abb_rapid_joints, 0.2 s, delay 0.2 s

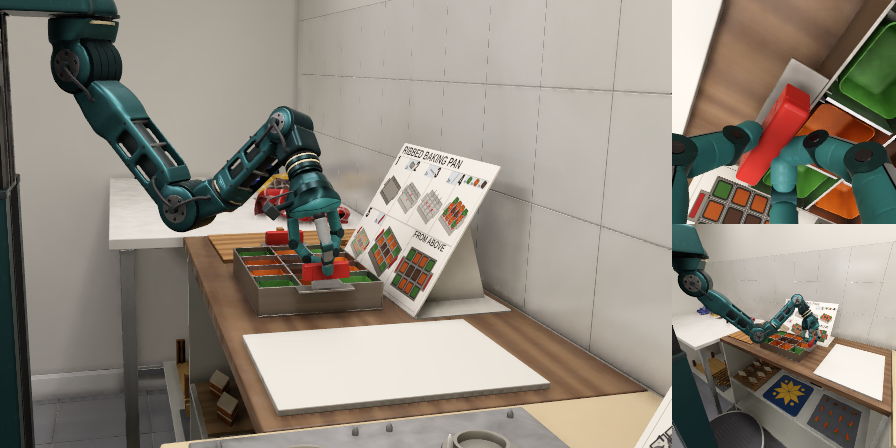R joints 40 36 98 -24 -98 -136, 466 -357 95, 20 -1 -98, 2 100 -1, 8, tips 0 -25 153, 5 3 146, -5 3 147. Torso joints 644. Base. Camera 126 -1601 424, 27 94 -20, 96 -27 2
MoveAbsJ [39.8,36.4,97.5,-24.3,-98.0,-135.9], vmax, fine, tool0;
g_MoveTo 8.0;
Set_thumb [0.0,-25.4,152.7];
Set_index [5.0,2.9,146.4];
Set_middle [-5.0,2.9,146.7];
Set_torso [643.9];
Set_base [0.0,0.0,0.0];

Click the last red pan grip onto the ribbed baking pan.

MoveAbsJ [39.7,34.7,96.6,-24.2,-95.5,-134.8], vmax, fine, tool0;
g_MoveTo 46.5;
Set_thumb [0.0,24.6,117.7];
Set_index [-30.0,-17.1,104.4];
Set_middle [30.5,-17.9,102.9];
